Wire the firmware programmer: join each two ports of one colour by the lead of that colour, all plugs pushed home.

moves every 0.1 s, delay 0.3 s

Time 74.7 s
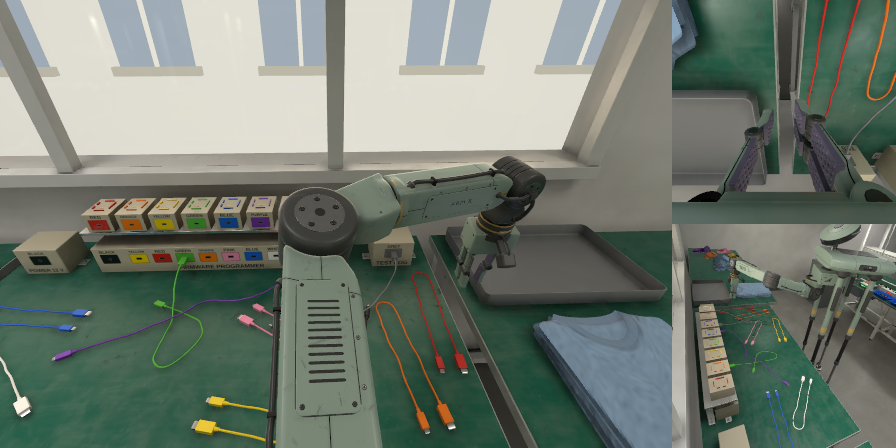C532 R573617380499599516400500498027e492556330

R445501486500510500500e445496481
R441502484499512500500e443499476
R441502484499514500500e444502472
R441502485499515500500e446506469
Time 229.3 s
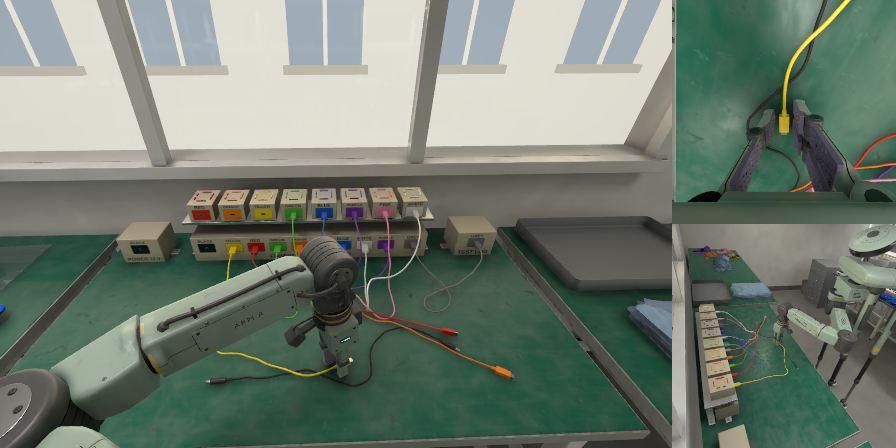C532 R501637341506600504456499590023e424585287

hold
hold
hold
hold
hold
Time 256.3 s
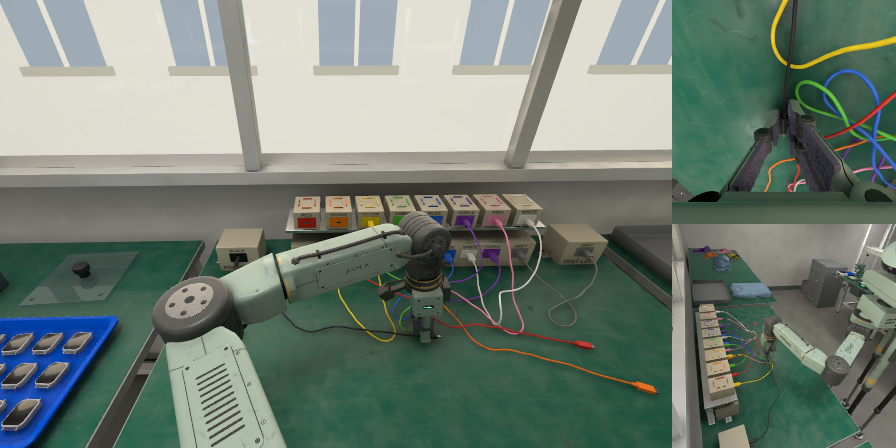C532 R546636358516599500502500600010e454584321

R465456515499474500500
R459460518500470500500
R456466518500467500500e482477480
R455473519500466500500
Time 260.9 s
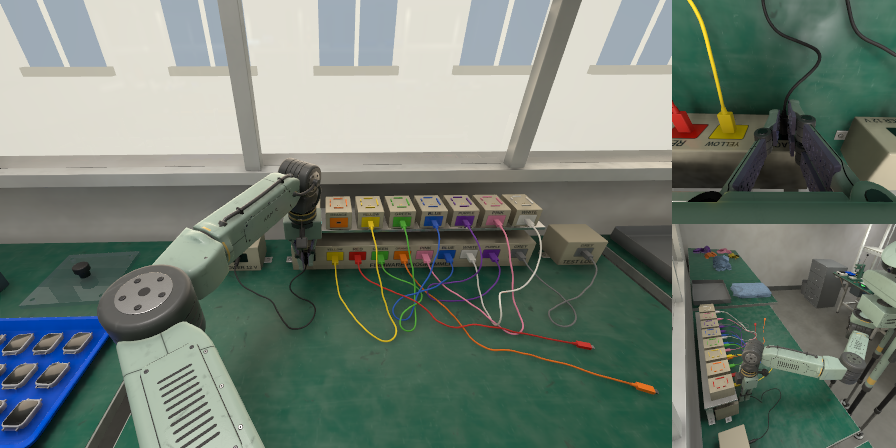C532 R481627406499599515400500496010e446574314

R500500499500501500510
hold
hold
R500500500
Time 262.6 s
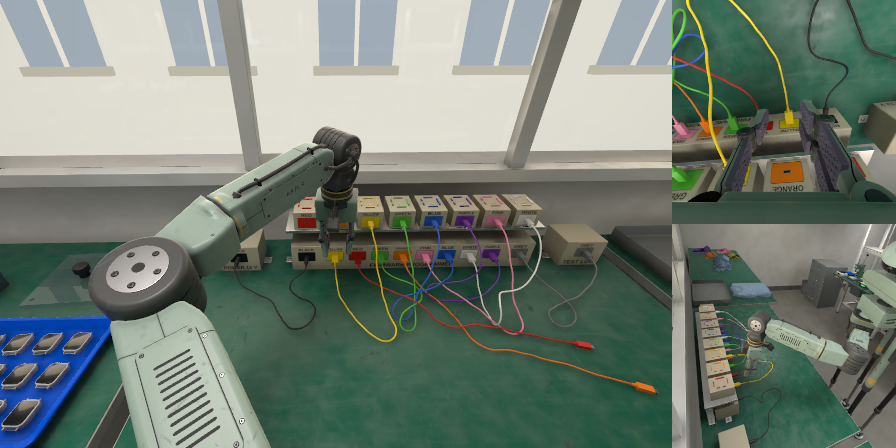C532 R506605394502599515401499517040e452561316

R554491482499523500500e525498514
R557496481499525500500e528500515
R555502481499525501500e530502515
R556506481499526501500e532504515
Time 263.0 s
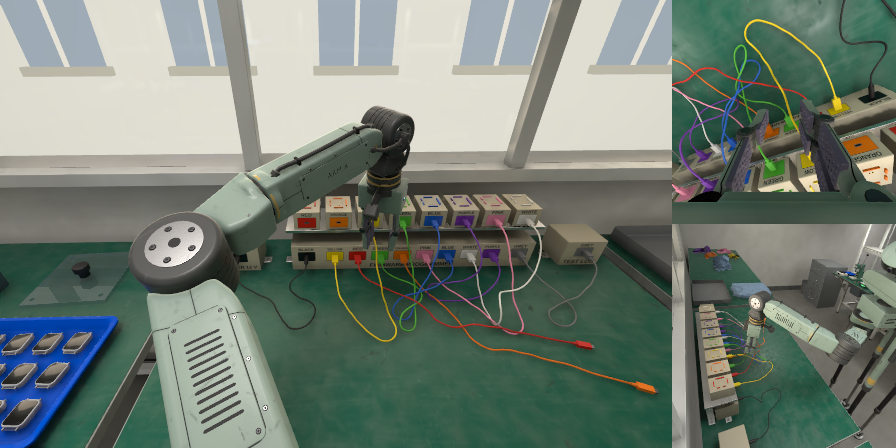C532 R527598387505599512410499544040e459558320

R555508482499526500500e534506515
R555509482499525500500e537507514
R555511482499525501500e539507512
R556512482499525501500e544506511
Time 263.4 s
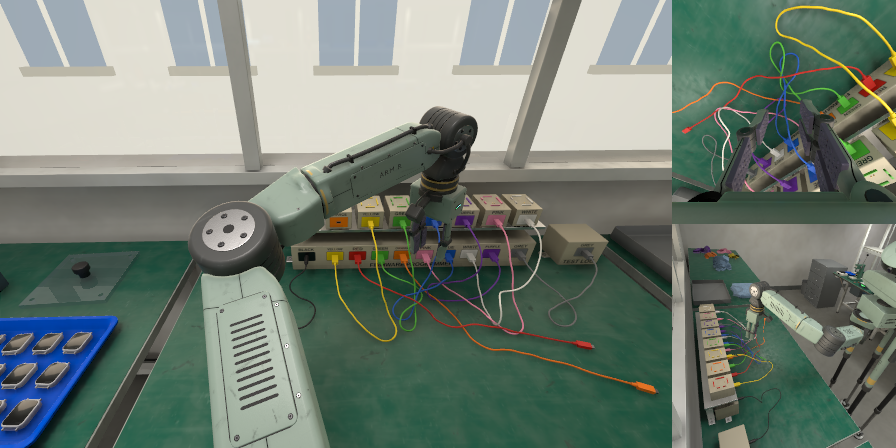C532 R551598379507599508433499574040e473559326

R556511481500524501500e543507508
R555512481500523500500e545508506
R555513482500522500500e546507503
R555515482500520500500e547507500
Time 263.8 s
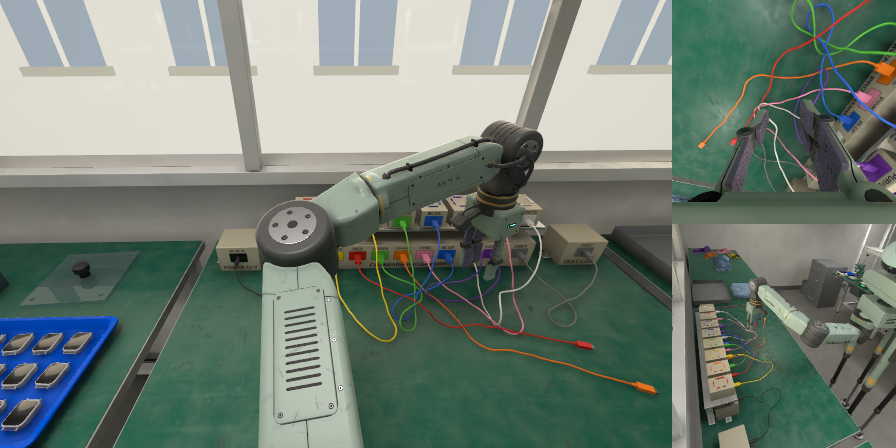C532 R579603369508600502471500596040e496562332

R554517481500518501500e549509497
R552520482501515501500e546511494
R548523484501513500500e543512493
R537525488500509499500e532513494
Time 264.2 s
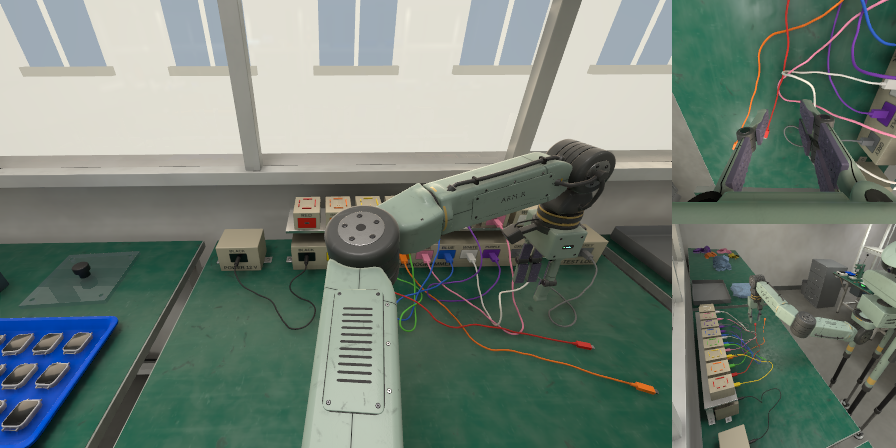C532 R600608362507600500499500600040e512565333

R527525491500506499500
R515520495501503500500
R508512497
R503505499500500499500
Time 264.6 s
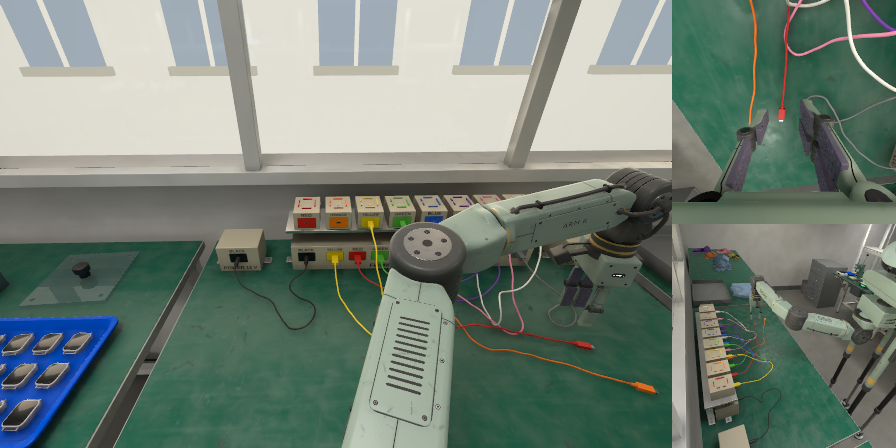C532 R620618355506600498519501598040e531570330

hold
R500500501
hold
R500500500
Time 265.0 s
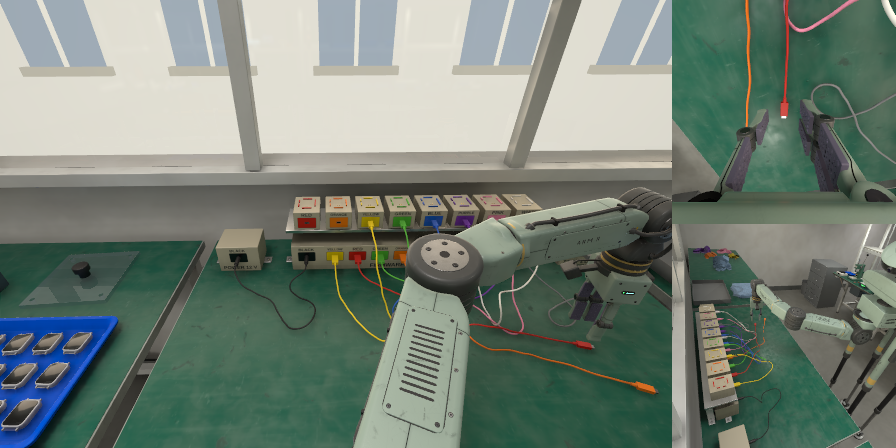C532 R625624353506600499522500597040e535573329

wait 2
R501508500500501500484
R502517500500502500500
R502523500500503500500
R501524499500503500500e500509501
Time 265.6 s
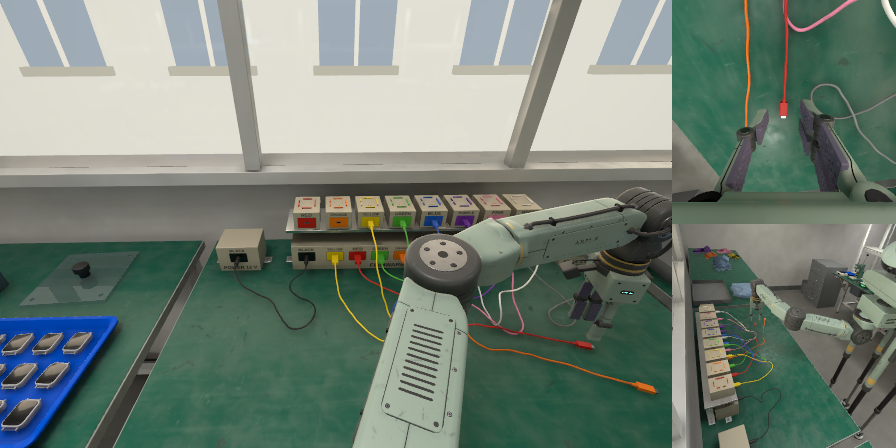C532 R625625353507600499523500597039e535574329

R501520499
R500514500
R500509500
R500504500
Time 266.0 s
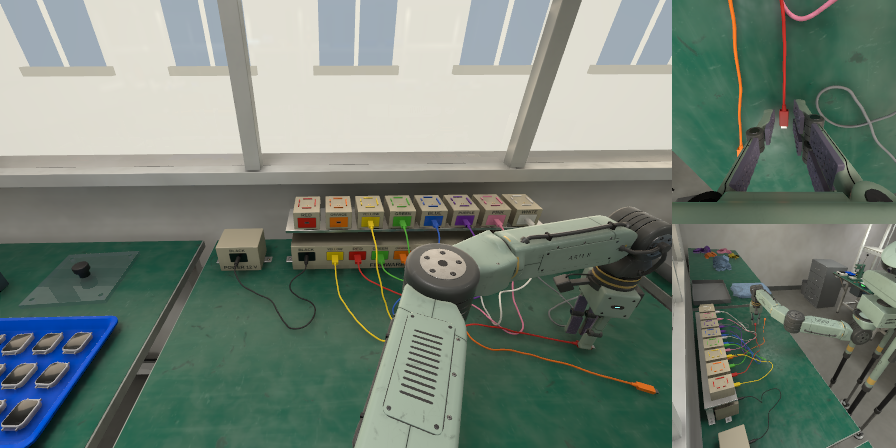C532 R626634353506600498526500596024e535577330

hold
hold
R500501500500500500476
hold
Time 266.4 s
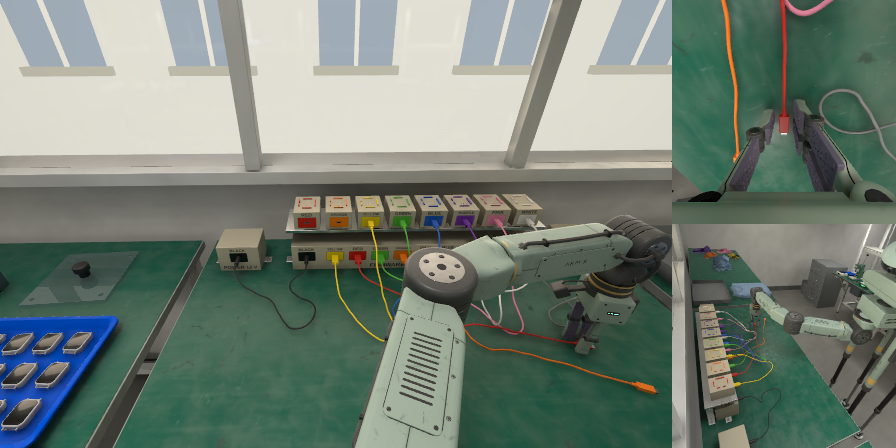C532 R626637353506600499526500597024e535579330

hold
hold
hold
hold
hold
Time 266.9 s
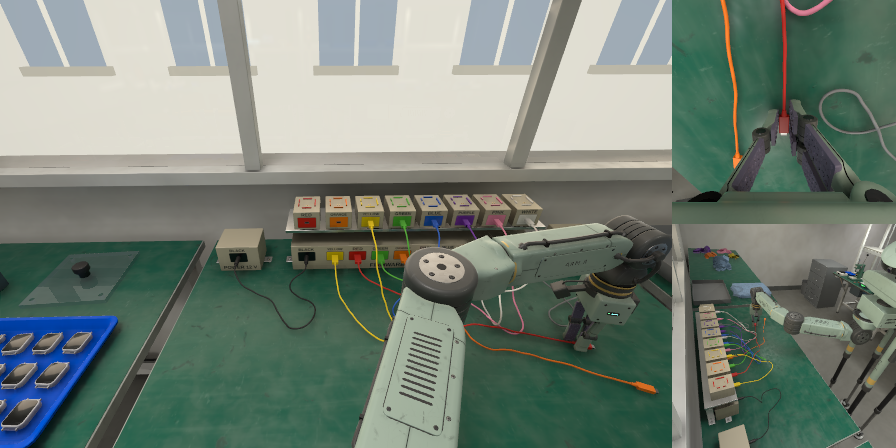C532 R626637353506600499526500596013e535579330

hold
hold
hold
R500492500
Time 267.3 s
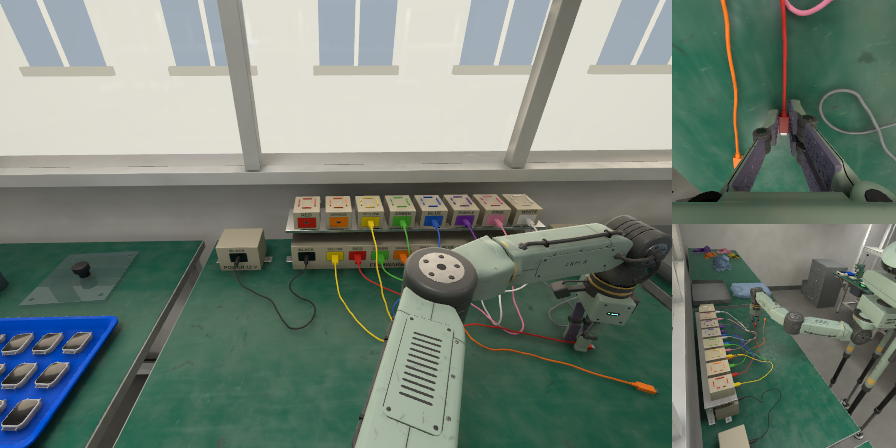C532 R626637353506600499526500596012e535579330

R499482501
R490470503500497500500
R479462505500494500500e479479504
R465460509500490500500e467477507
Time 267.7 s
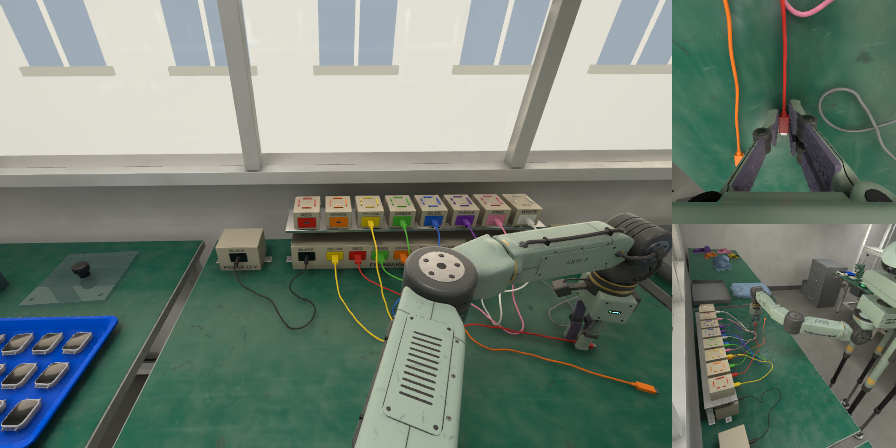C532 R626635353507600498526500597012e535579330

R454465512499486501500e458480507
R448471513499483500500
R447475513499482500500
R446477513499479501500e452487500
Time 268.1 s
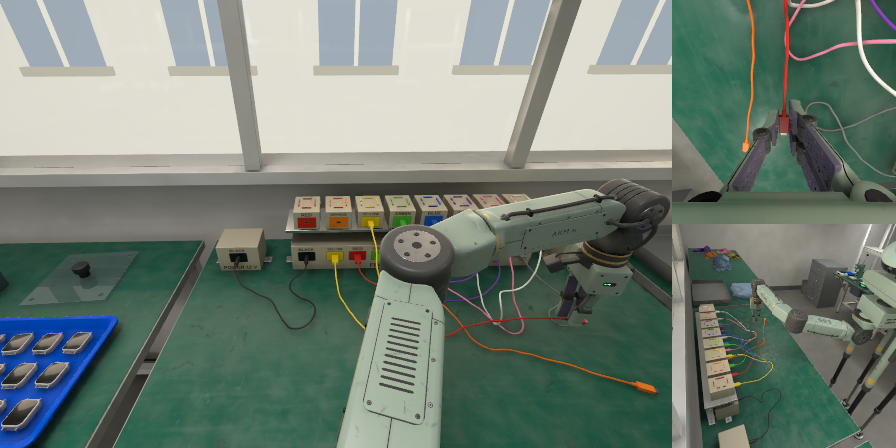C532 R614619356507600500515499599012e526571332

R445479514499477501500e454485497
R446481514499477501500e456488495
R446484514500476501500e457490493
R444486514500475501500e456491490
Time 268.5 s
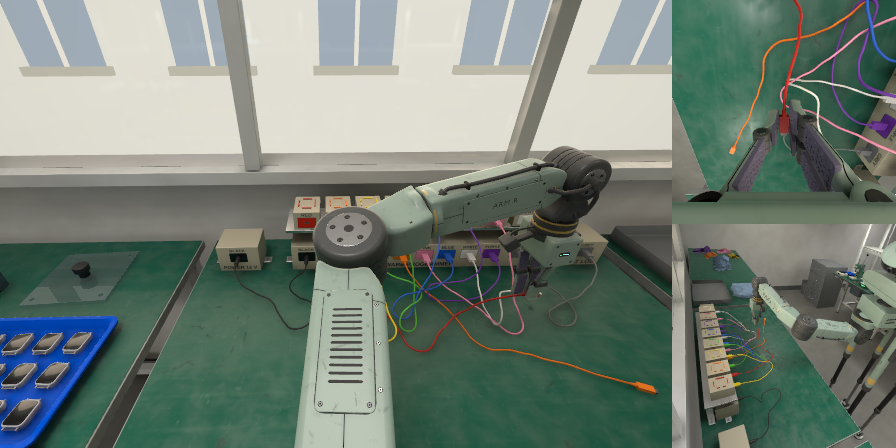C532 R588607363507600502481500598012e500563333

R444488514499474500500e457493488
R444491514499474500500e460494487
R444493514500474501500e462494485
R444494514500474501500e465494484
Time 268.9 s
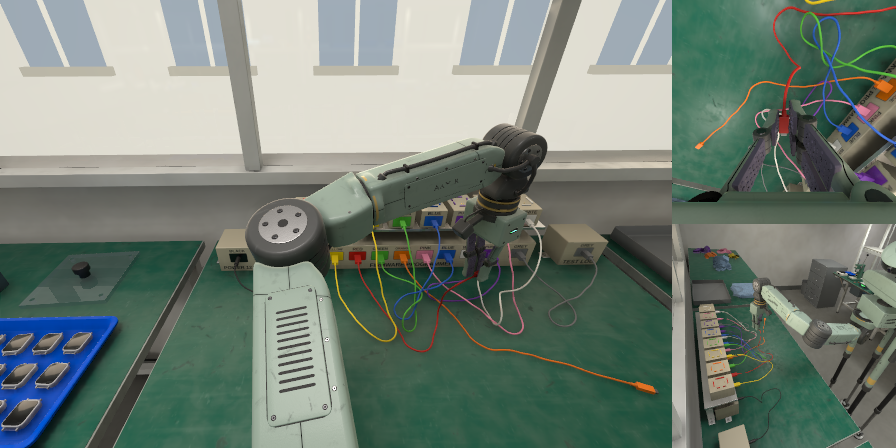C532 R567601368506600504451499587012e485560330

R445494514500475500500e467495483
R444495514500475500500e469496483
R443496514499476501500e472497483
R443496515499478501500e475497483
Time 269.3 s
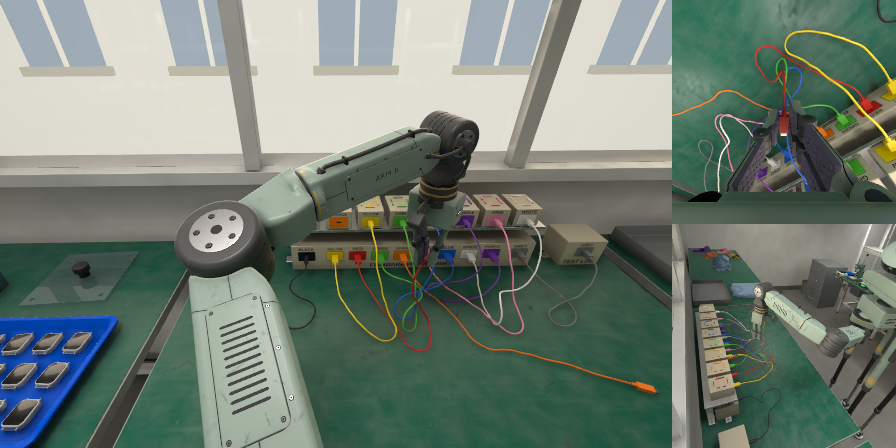C532 R542598374504600505421500561012e468558324

R443497515500479500500e476497482
R442498515500480500500
R443499516500482501500
R446500519500485501500e488501490
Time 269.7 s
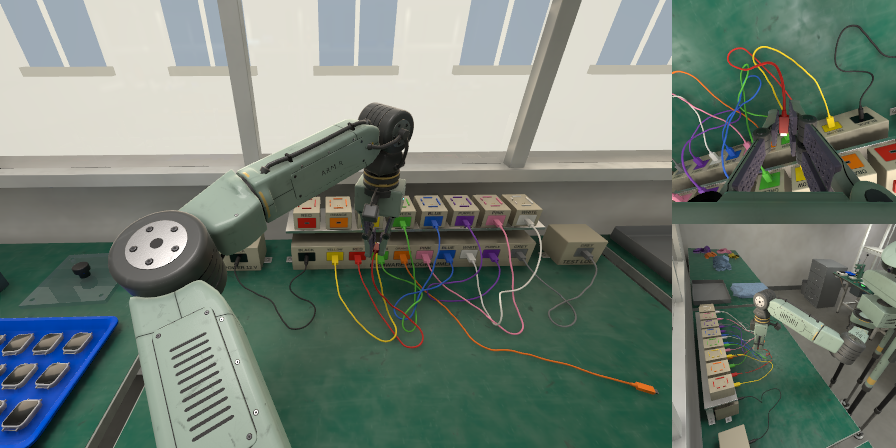C532 R514596382502600506403500526012e452556314

R449503522500488501500e493501494
R461506526501492501500e501504502
R472509529501495501500e508506509
R485510528e513507513
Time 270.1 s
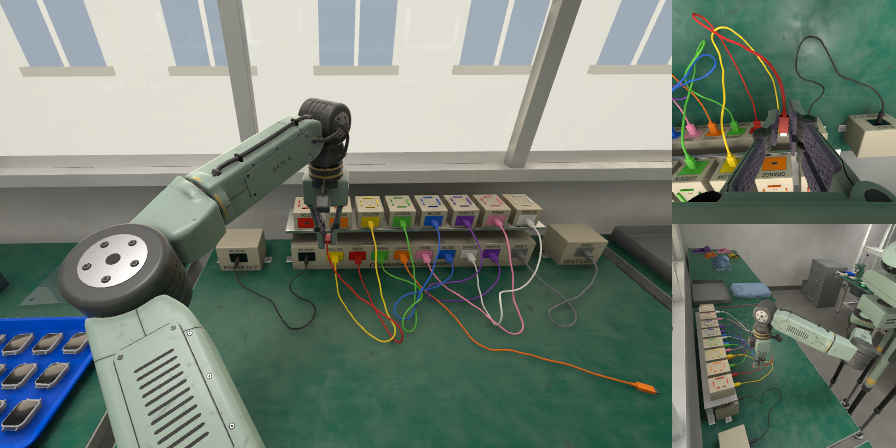C532 R493596389501600505400500504012e447557310

R495510524e515506514
R500508517e512504510
R501505511
R501502505
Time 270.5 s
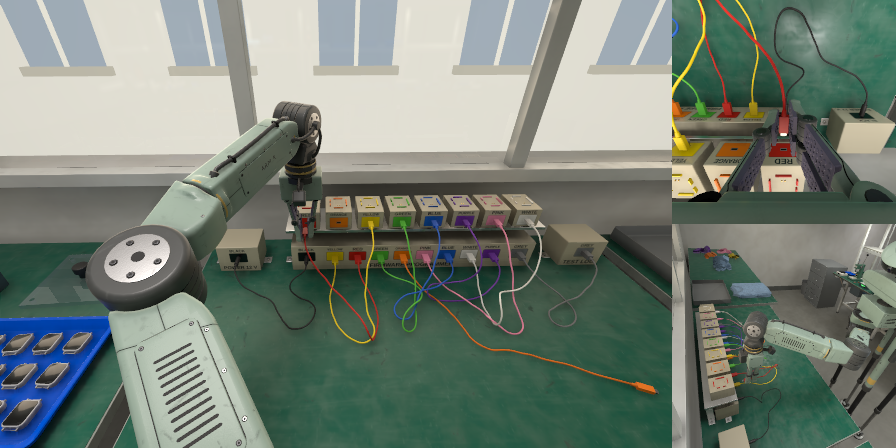C532 R482600400500600506400500497012e450559314

hold
R501500500
hold
hold
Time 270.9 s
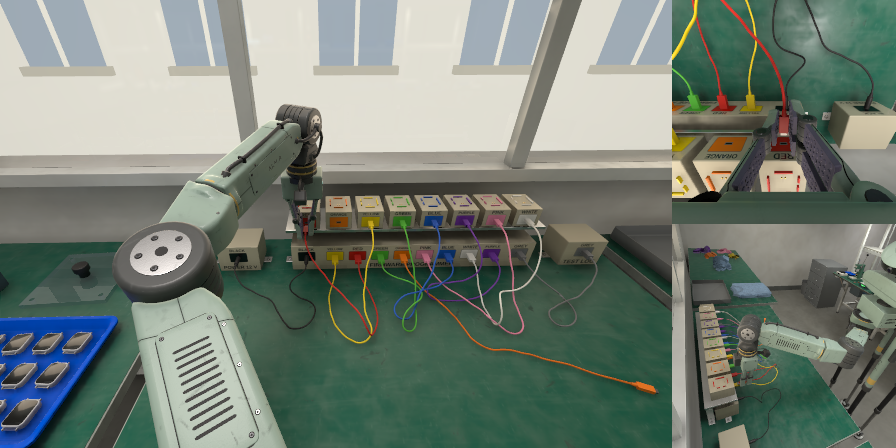C532 R482602404499600506400499498012e454560317

hold
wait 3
R500500504
R500500508500500499500
R500500508
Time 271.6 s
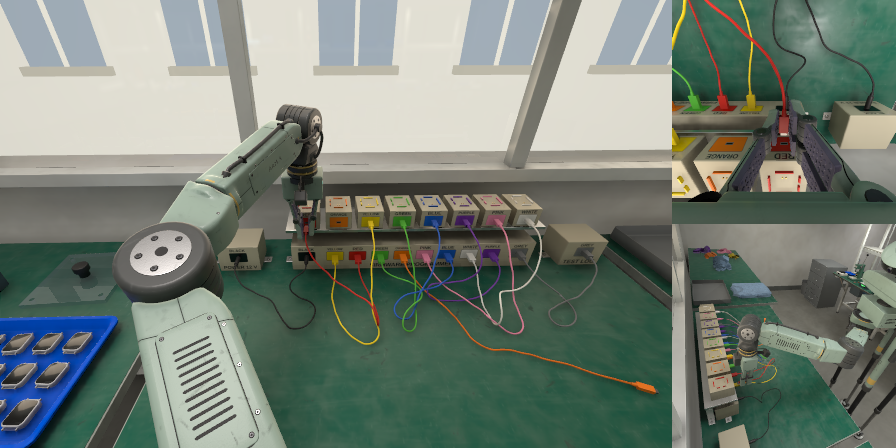C532 R482602404499600506400500498012e454560317

R499500507
R500500506
R500500505
R500500506
